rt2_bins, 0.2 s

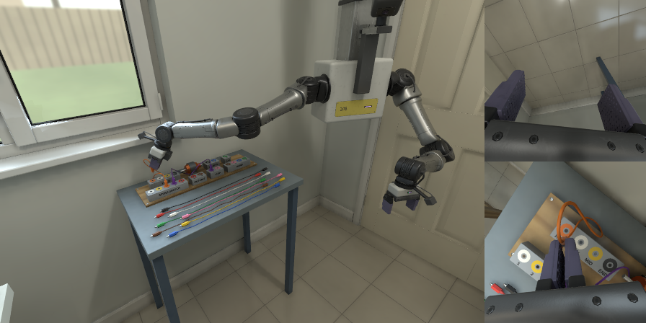R 133 -948 921, -14 -48 -87, -96 27 0, 5. L 448 8 766, 0 0 -100, 0 -100 0, 94. Base. Camera 1133 -692 1371, -90 12 -43, 15 99 -5

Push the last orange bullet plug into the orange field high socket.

0 125 122 114 123 129 129 254 128 128 128 128 128 128 0 128 128 128
